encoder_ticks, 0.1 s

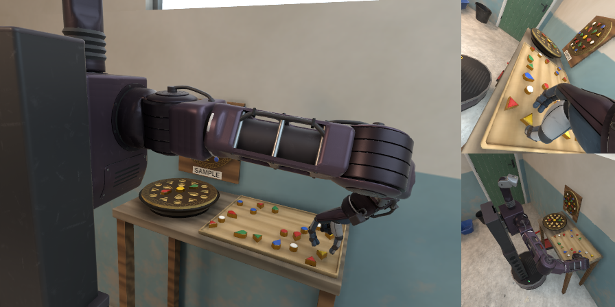R joints 96 96 -121 87 132 -58 -91, 326 -447 39, 0 0 -100, 48 88 0, 32, tips 13 17 104, 20 62 105, 5 61 105, -8 33 55, -18 33 50. Torso joints 676. Base. Camera -351 -411 422, 92 31 -25, 33 -94 7
3136,3141,668,3042,3554,1388,1010,32,13,17,104,20,62,105,5,61,105,-8,33,55,-18,33,50,676,0,0,2048

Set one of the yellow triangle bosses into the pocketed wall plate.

3132,3140,662,3041,3560,1398,1007,31,13,18,104,20,62,105,5,61,105,-8,33,55,-17,33,50,676,0,0,2048
